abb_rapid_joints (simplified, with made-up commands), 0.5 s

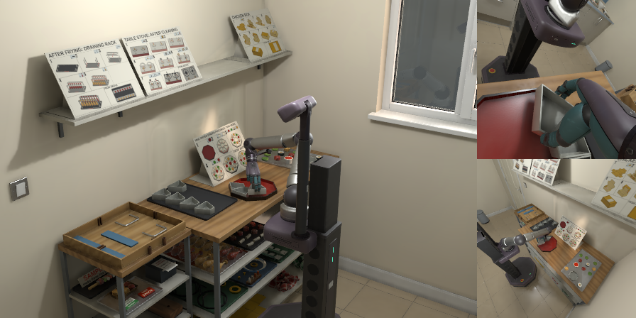R joints 67 56 64 82 -24 100 -134, 420 -195 65, -1 0 -100, -67 74 0, 75, tips 15 2 124, 24 91 125, 6 92 125, -10 42 56, -22 42 51. Torso joints 608. Base. Camera -1193 2254 1406, 54 -76 -37, -82 -58 0
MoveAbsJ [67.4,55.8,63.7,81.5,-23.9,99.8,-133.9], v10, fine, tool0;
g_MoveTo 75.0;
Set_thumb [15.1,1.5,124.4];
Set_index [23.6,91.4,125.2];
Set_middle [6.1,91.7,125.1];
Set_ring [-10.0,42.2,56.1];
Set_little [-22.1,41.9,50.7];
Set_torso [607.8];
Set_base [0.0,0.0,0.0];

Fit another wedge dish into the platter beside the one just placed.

MoveAbsJ [67.1,57.0,62.7,83.9,-24.7,96.5,-133.4], v50, fine, tool0;
g_MoveTo 60.6;
Set_thumb [16.0,24.0,123.7];
Set_index [22.7,79.6,125.4];
Set_middle [6.0,80.7,124.2];
Set_ring [-10.5,41.7,56.7];
Set_little [-21.8,41.9,50.6];
Set_base [0.1,0.0,0.0];
